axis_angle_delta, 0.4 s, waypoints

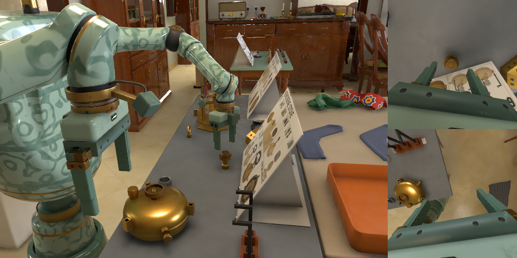R 391 -370 317, 1 0 -100, -1 -100 0, 110. L 504 261 100, 0 -1 -100, 55 84 0, 70. Base. Camera 604 -757 571, -18 91 -38, 98 18 -4

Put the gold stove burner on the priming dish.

right position: 0.0 0.0 0.0
left position: 0.2 -0.6 -5.3; rotation: 0.99 -0.15 0.02 0.7
base: 0.0 0.0 0.0
